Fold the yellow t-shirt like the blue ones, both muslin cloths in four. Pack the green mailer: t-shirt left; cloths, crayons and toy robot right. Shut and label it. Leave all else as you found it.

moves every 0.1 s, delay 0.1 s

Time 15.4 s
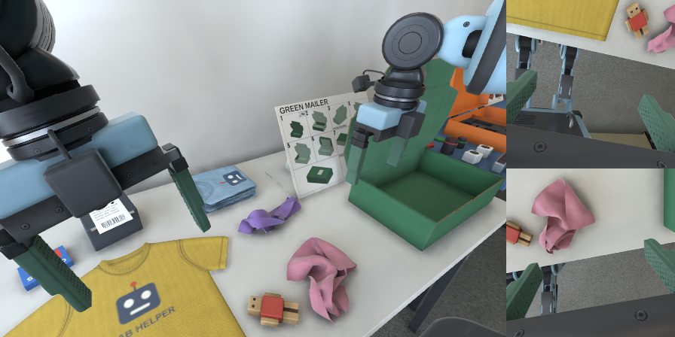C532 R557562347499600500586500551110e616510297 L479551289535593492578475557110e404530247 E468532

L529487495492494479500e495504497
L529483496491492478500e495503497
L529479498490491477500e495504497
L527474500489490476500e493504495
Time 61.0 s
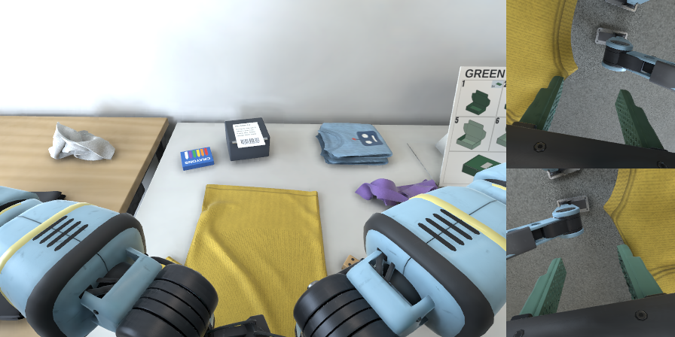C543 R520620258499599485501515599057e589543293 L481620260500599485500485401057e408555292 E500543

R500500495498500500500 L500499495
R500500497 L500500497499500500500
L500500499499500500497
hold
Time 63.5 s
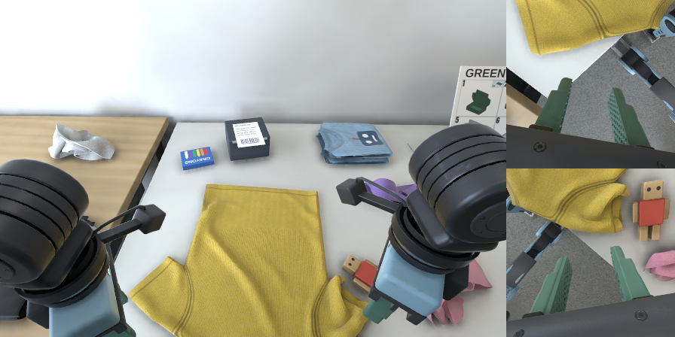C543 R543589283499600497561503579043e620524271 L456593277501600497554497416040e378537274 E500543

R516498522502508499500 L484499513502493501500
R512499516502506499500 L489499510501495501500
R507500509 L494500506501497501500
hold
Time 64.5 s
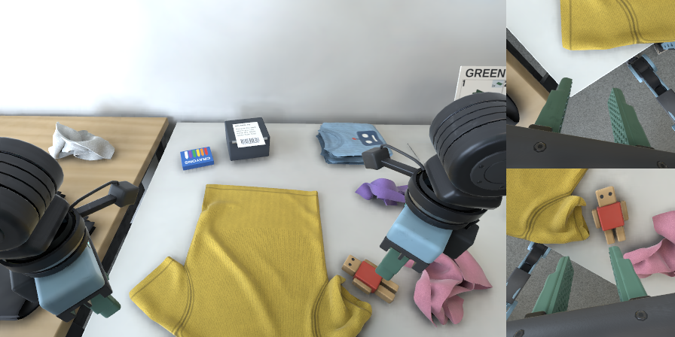C543 R551588293500600500571500571040e624525267 L449593284500600501564501423040e373537268 E500543

E500551
E500562
E500550
hold
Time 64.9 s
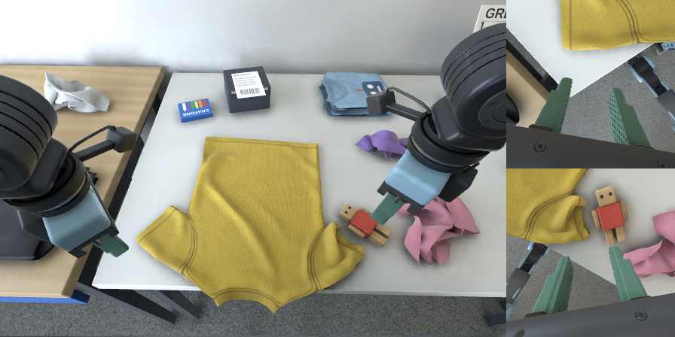C555 R551584296500600500571500571040e624521270 L449589286500600501564501423040e373533271 E500555

hold
hold
hold
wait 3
B501498502
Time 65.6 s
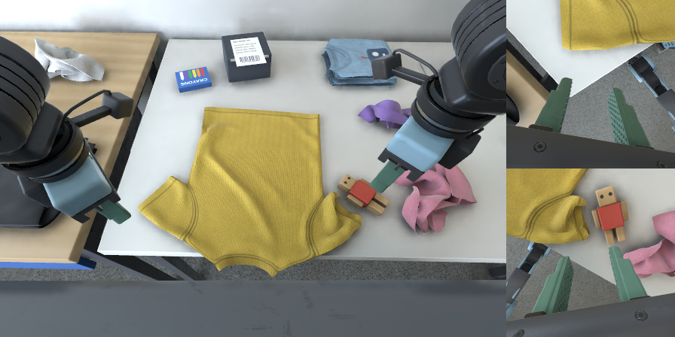C559 R551582297500600500571500571040e624520271 L449587287500600501564501423040e373532272 E500558

B502493508
B504487516
B507481524
B509475530
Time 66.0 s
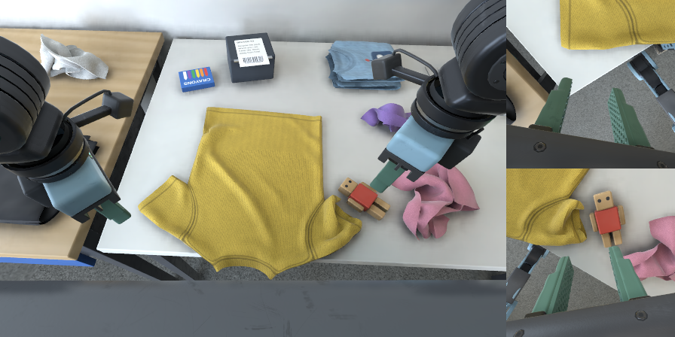C559 R551582297500600500571500571040e624520270 L449588287500600501564501423040e373532273 E500558

B511471535
B512468538
B513467541
B513466542
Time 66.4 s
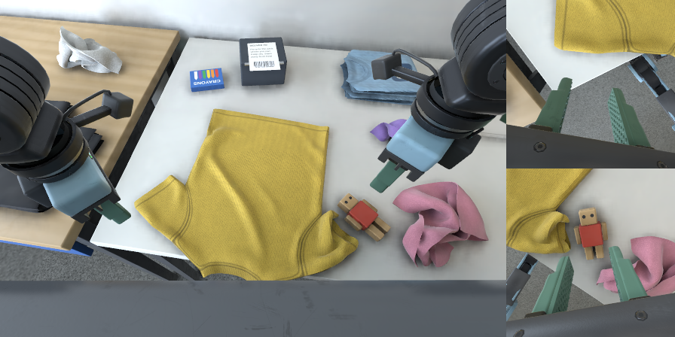C559 R551582297500600500571500571040e623520268 L449587287500600501564501423040e372532273 E500558

B513466542
B512467540
B511470537
B510474532
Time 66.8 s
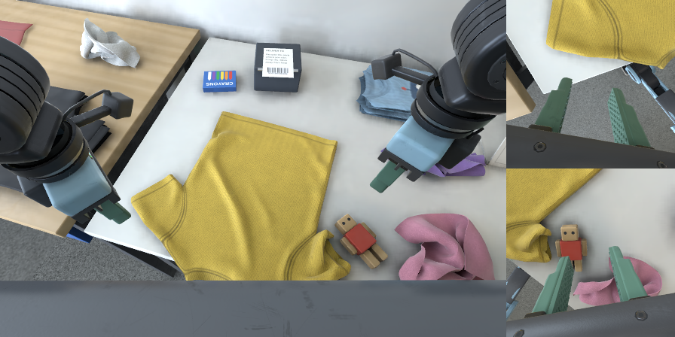C559 R551582297500600500571500571040e623520269 L449587287500600501564501423040e372532273 E500558

B508479527
L499500500 B506484521
B503489513
B501495505
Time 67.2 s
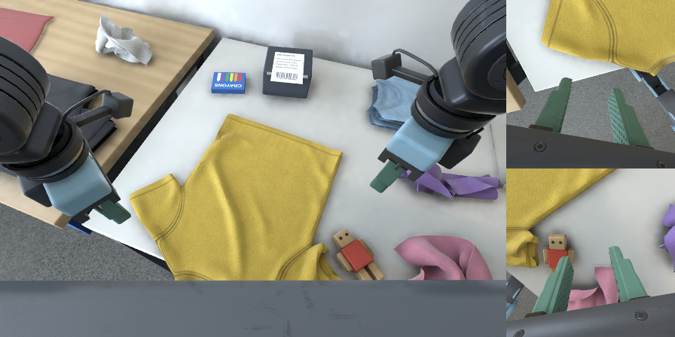C559 R551582297500600500571500571040e624520271 L449587287500600501564501423040e372532272 E500558

hold
hold
hold
hold
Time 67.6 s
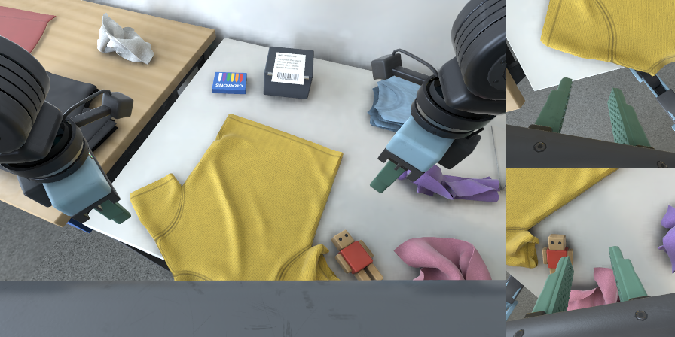C559 R551582297500600500571500571040e624520271 L449587287500600501564501423040e373532272 E500558

hold
hold
hold
R495502504500499500500 L500502501500499500500
R489504510500498501500 L500503503500498500500
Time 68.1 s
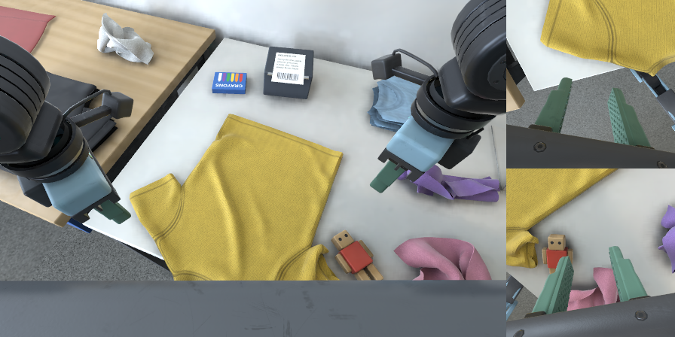C559 R551582297500600500571500571040e623520272 L449587287500600501564501423040e373532272 E500558

R484507515501498501500 L500505505500497500500
R480508517501497501500 L500507506500496500500
R476510521501496501500 L500508506500495500500
R473511524501496502500 L500509507500495500500
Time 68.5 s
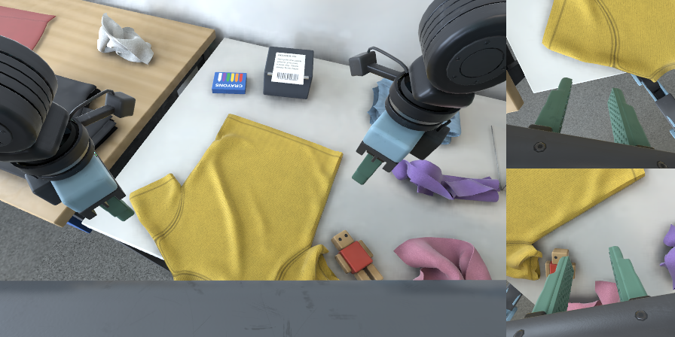C559 R543585304499600501568500574040e615521279 L449590290500600501568501426040e373533273 E500558

R471511525501496502500e473503521 L500510508500495500500
R471511526502496502497 L500509508500494500497
R471512526502495502500 L500509508500494500500
R471512526501495502500 L500510508500495500500
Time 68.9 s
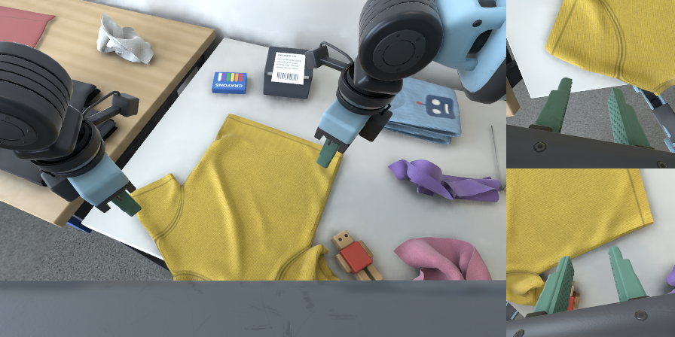C559 R532590313497600502563501577037e606522286 L449593292500600500573501432038e374535273 E500558

R470512527501496502500 L500510508500494500500
R470512527502496502500 L500509508500494499500
R470512526502496502500e469507513 L500509508500495499500
R471511526502495502500 L500509508500494500500
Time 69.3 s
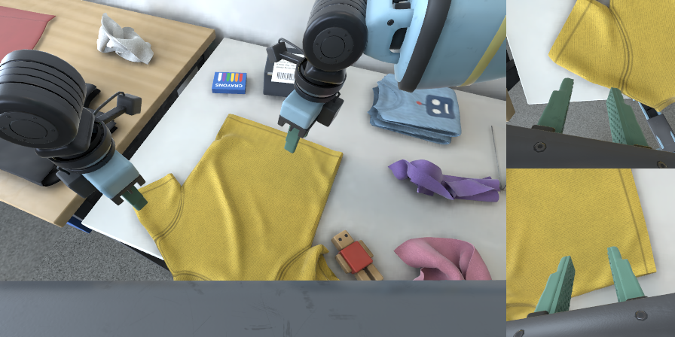C559 R520595325494600503558501581037e594527294 L449598296500600500579500438037e374537274 E500558

R471511527502495502500 L500509508500494500500
R471512527502496502500 L500510508500494500500
R470512526502496502500 L500510508500494500500
R470511526501495502500 L500509508500495500500
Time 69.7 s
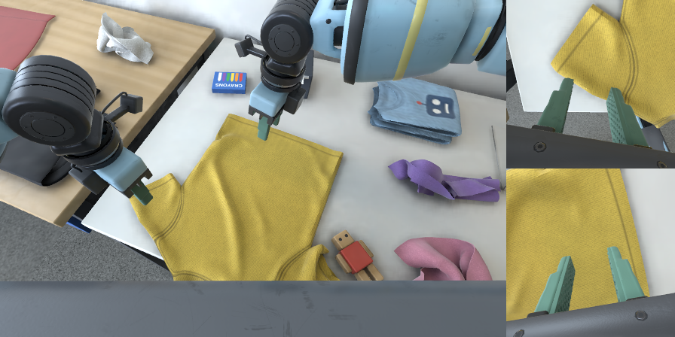C559 R505601338490599504552501586037e576533299 L449602300500600500584500446037e376540276 E500558

R471511526501495502500 L500509508500495500500
R472511525502496502500e463512502 L500510507500495500497e504501503
R475510523502497502500e464510500 L500508506500495500500
R478508520502497502500 L500506506501496500500
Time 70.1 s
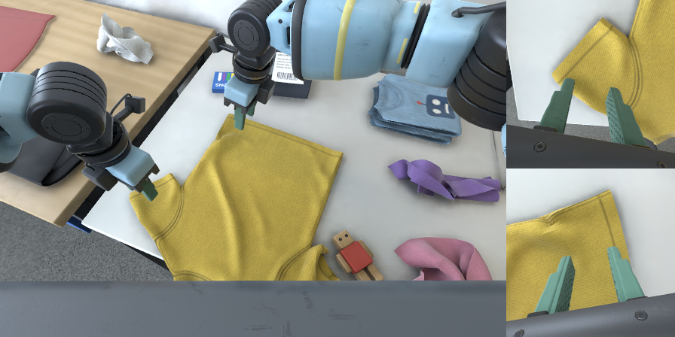C559 R494605347488599504546502589037e563538301 L449606303500600499588500452034e377541277 E500558

R483507515 L500506505500497500500
R488505512501498501500 L500504503500497500500
R494503507
L501500501
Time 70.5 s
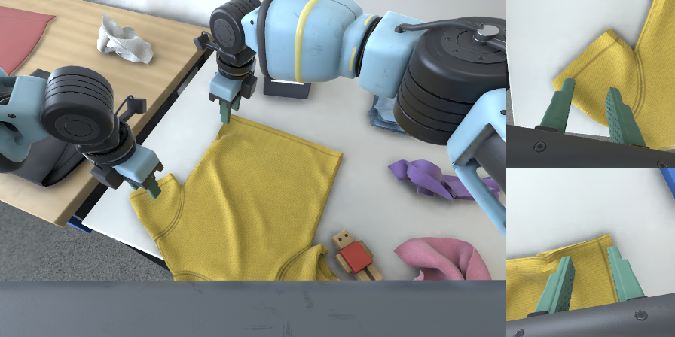C559 R486609354485599505543502590037e551543300 L449609305500600500590500457034e377542277 E500558

hold
L500500500
R500500500 L499501500
R499503500 L499504500
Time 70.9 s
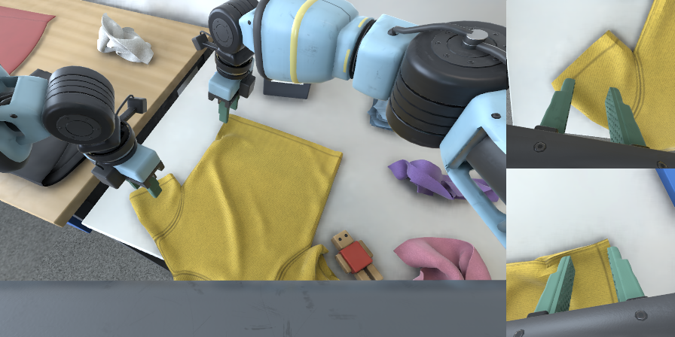C559 R486609355485599505542502591037e550543300 L449609305500600500591500458034e378542277 E500558

R498507500 L499507500
R498511500 L499511500
R498512501501500500500 L498513501
R498511501 L498512501
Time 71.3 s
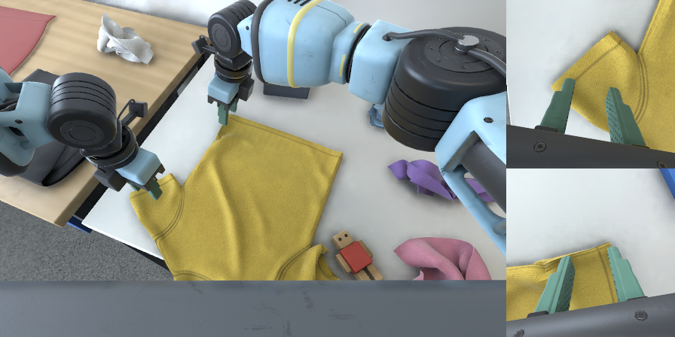C559 R485612355485599505542502591037e549546299 L449612305500600500591500458034e378544277 E500558

R498508500 L499509500
R499505500 L499505500
R499502500500500500497
R500500500
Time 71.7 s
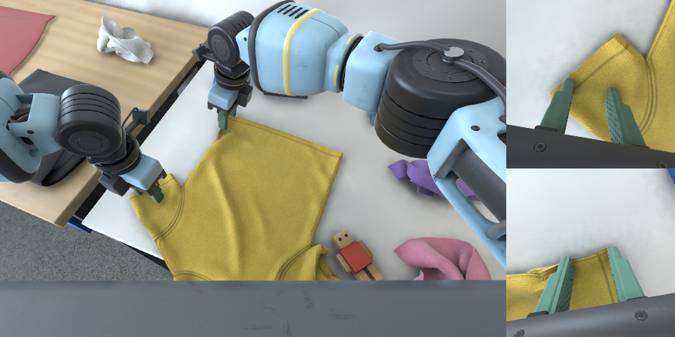C559 R485615355485599506542501591037e548547299 L448616305500600500590500457034e377545277 E500558

hold
hold
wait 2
R500502500 L500501500
R499503500 L500502500
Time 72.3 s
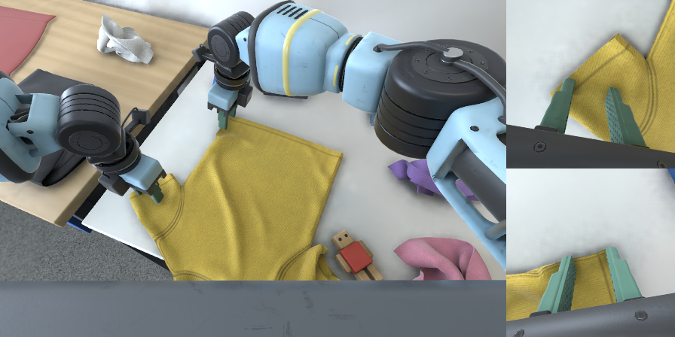C559 R485615355485599506542501591034e548547299 L448616306500600500591500458034e377545277 E500558

R499503500 L500503500
R500502501 L500503500
R500503500 L500503500
R499503499500500500494 L501503500500500500494
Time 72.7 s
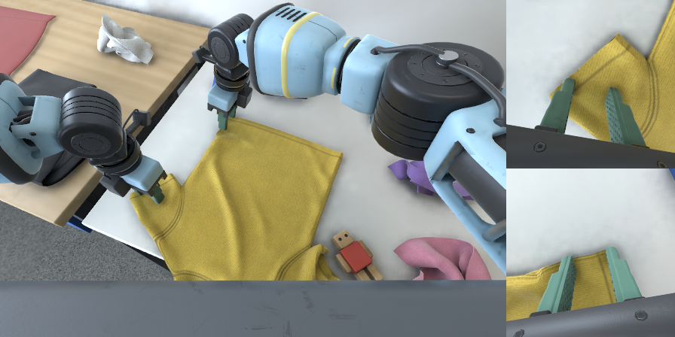C559 R484616355485599506542501591034e547548299 L448617306500600500591500458034e378546277 E500558

R499503498 L502502499
R499502497500500500495 L503502499500500500490
R499503497 L503503499
R499503497499500500494 L503502498500500500495
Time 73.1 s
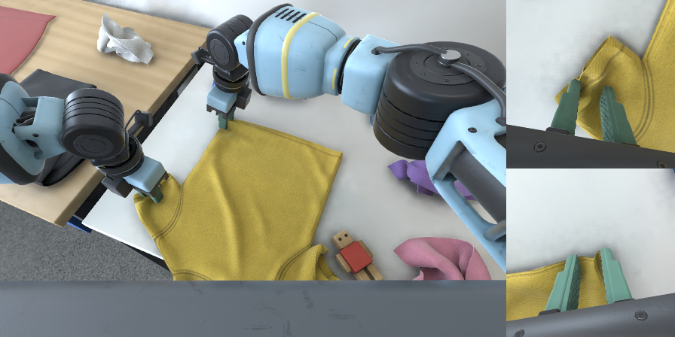C559 R484616355485599507542500591023e547547299 L449617306500600501591500458022e378546278 E500558

R498503496 L503502498
R498503496500500500494 L502503498499500500494
R498503496 L503503498
R498503497499500500497 L503502498500500499496
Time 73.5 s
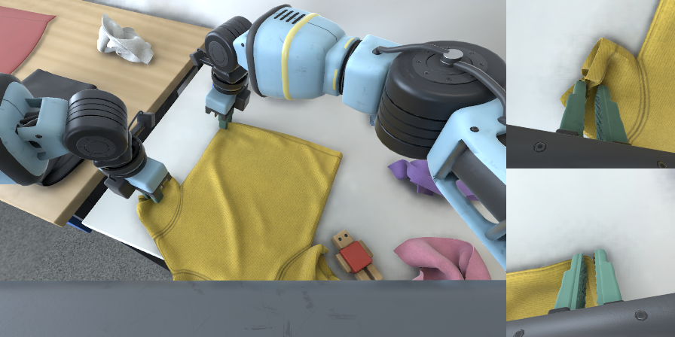C559 R483616353485599507542500591011e548547299 L450617305500600500591501458012e379546279 E500558

R498503497 L503502498
R498503496499500500495 L502503498499500500495
R498503496 L503503498
R499503497 L503503498
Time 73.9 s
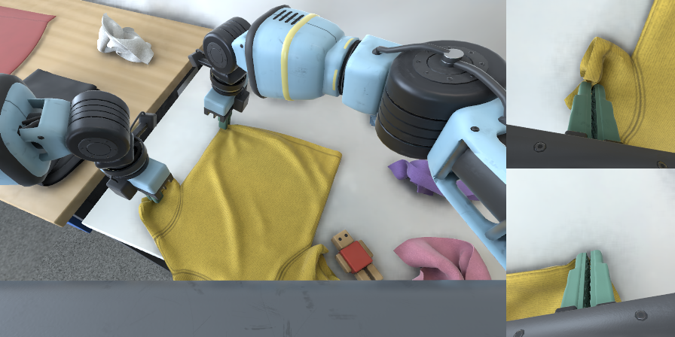C559 R483616352486599506542501591003e548547299 L451617304500600500591500458002e379546279 E500558

R499503498500500500500
L501502499
hold
hold
hold
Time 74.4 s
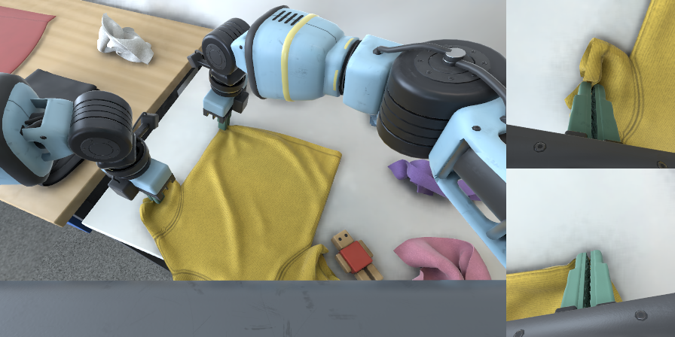C559 R483616352486599506543500590003e548547299 L452617304500600500591500458002e380546279 E500558

hold
R500501499500500501500 L500499499
R500498499500500502500 L500495499500501500500
R501495499500500502500 L502490499
R502492499501500503500 L503487499501500501500
R503490498501500504500 L505485498
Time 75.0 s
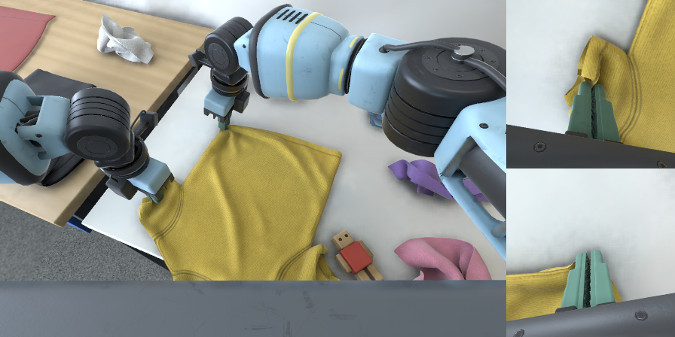C559 R483615352484598507543501590003e551547299 L452614304500600500590500457002e380545279 E500558

R505489498501500504500 L506483497500500501500
R506489498501500504500 L508483496500500502500
R507489497501500503500 L511484495
R509491496500500503500 L513486494500500501500
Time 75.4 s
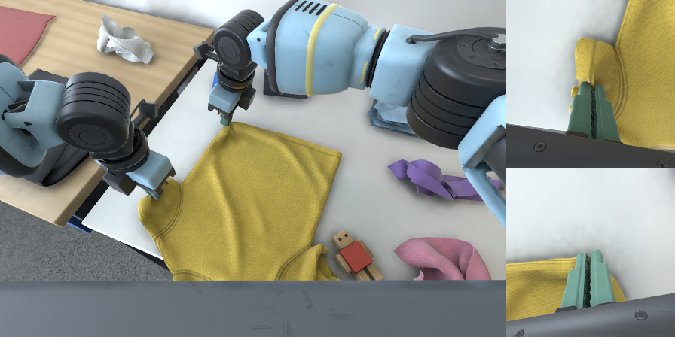C559 R485610351478597509543501590003e558544300 L455607302498600501590502457002e382542281 E500558

R510492495500500504500 L513488494500500501500
R510493495501500504500 L514489494500500501500
R510493495501500504500 L515489493500500501500e515490511
R511494495501499503500e520495499 L516491492500500501500e517492511
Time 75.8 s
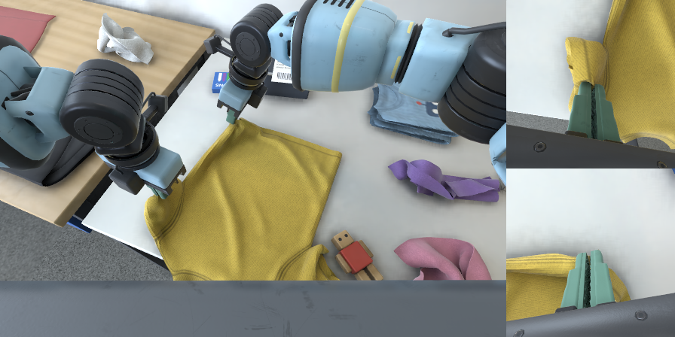C559 R489607349473596510543502590003e567543300 L460602300496600502590504457002e386540285 E500558

R512495495501499503500e520495498 L517493493501500501500
R512496495501500504500e520497498 L517494492500500501500
R512498494500500504500 L517496492500500501500
R512498495501500503500 L518498492500500501500
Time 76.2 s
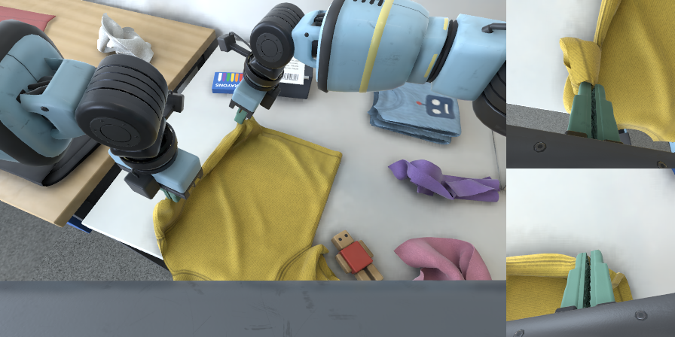C559 R494604347468594512542503591003e579541299 L468598296494600502590506457002e395537291 E500558

R512499495501500503500 L518499492501500501500
R513501494501500503500 L518501492501500501500
R513501494501500504500 L518502492500500501500
R512502494501500504500 L517503492500500501500
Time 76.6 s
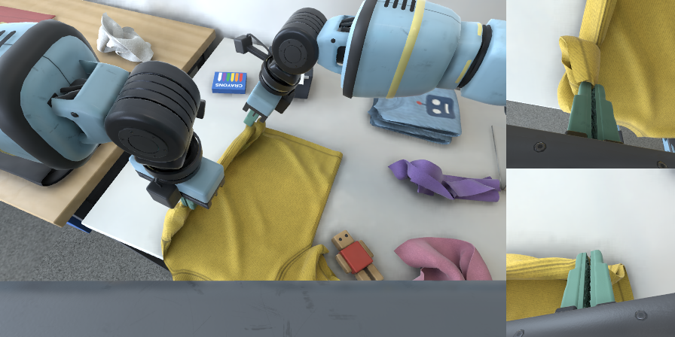C559 R500604344463592514542503591003e587542297 L476598292493600503590508457002e404537295 E500558

R511503495501500504500 L517505492500500501500
R511505495501500504500 L516508493501500501500
R511506495501500504500 L515510493501500501500
R510508496501500504500 L514512493500500501500
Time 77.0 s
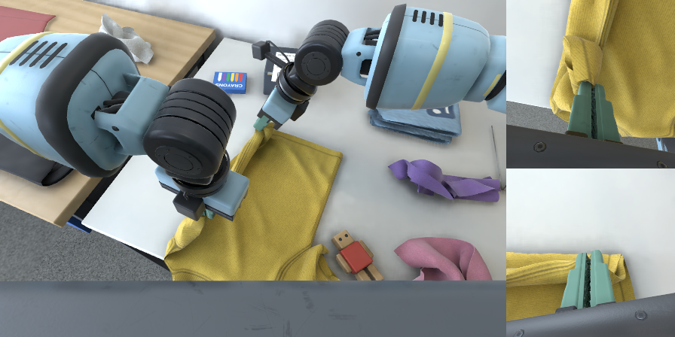C559 R505605342458589516542504591003e595544294 L483600289491600504590510457002e413539298 E500558

R509509496501500504500 L513514494500500501500
R507510496501500504500 L511515495501500502500e518506504
R506510497501500504500 L508515496e514504503
R504509498501499503500 L506515497
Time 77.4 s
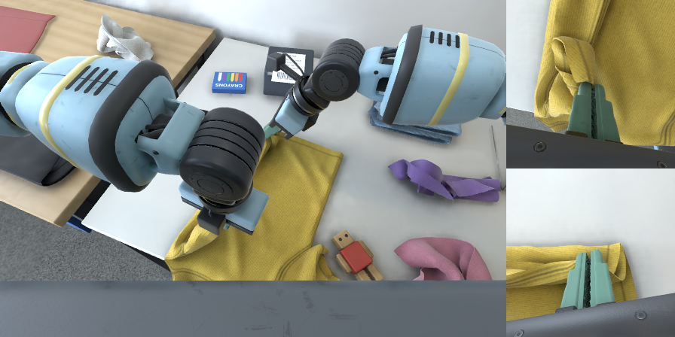C559 R508610340453586517542505591003e600548291 L489607286488599505590513457002e420543300 E500558

R502509499501499503500 L503514498500500501500
R501506500501500502500 L502511500
R501506500 L501509500
R500504499500500501500
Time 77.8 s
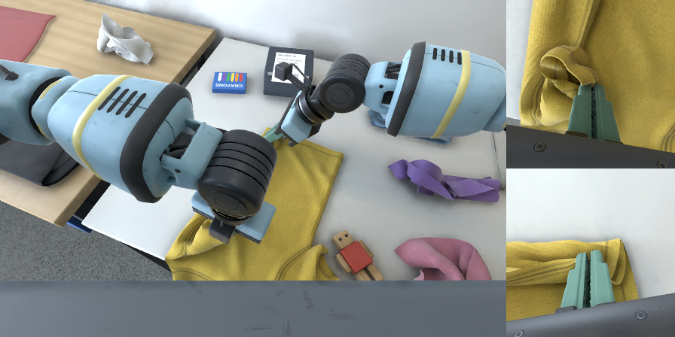C559 R510613340449584518541505591003e602551290 L490612285487599505590513457002e422545300 E500558

L500501500
hold
hold
hold
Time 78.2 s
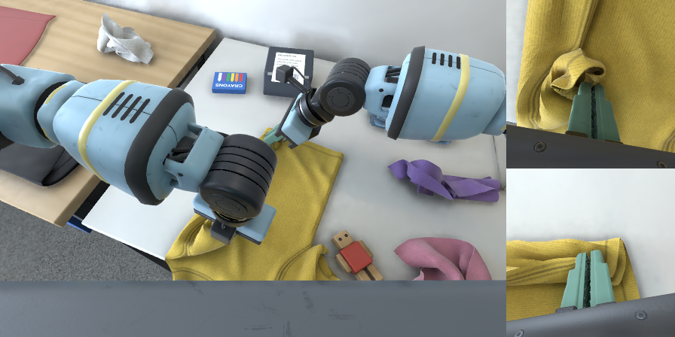C559 R509613340449584518541505591003e602551290 L490613285488599505589513457002e422546300 E500558

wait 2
L500500500500500501500
R500500501 L502500499501500503500
R500499501500500501500 L504499499502500506500
R500497501501500502500 L506498498504500510500
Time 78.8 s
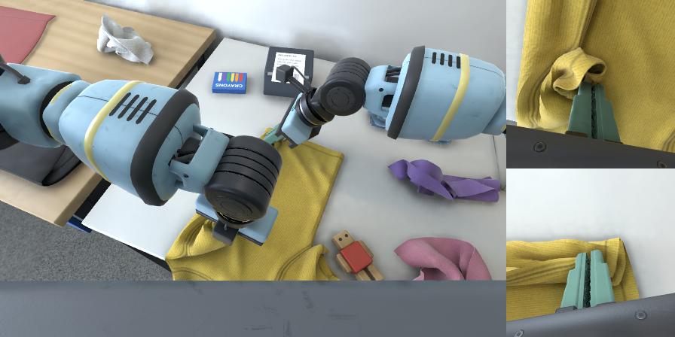C559 R510613340449584518541505591003e602551290 L491613285485599506589516457002e424546301 E500558

R499496501501500502500 L508497497505500512500
R499496501501500502500 L508497497505500513500
R499496501501500502500 L507497497504500513500e538487500
R499497501501500502500 L507497497503500511500e533483499
